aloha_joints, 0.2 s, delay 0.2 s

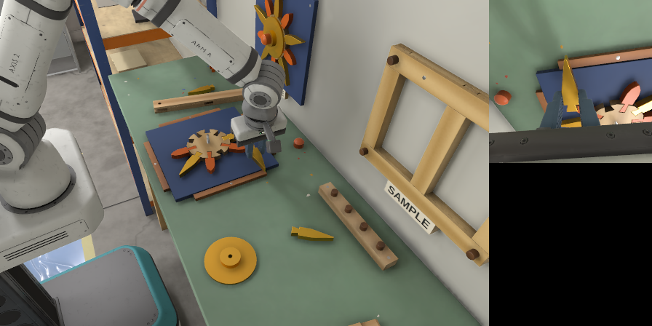R joints 30 28 105 19 51 57, 532 -205 64, 9 24 -97, -99 16 -5, 21. Torso joints 449. Camera 192 -730 639, 36 61 -70, 86 -51 0
[0.522, 0.488, 1.830, 0.333, 0.893, 0.988, 0.19, 0.449]

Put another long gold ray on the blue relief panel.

[0.469, 0.415, 1.988, 0.306, 0.888, 0.681, 0.00, 0.449]
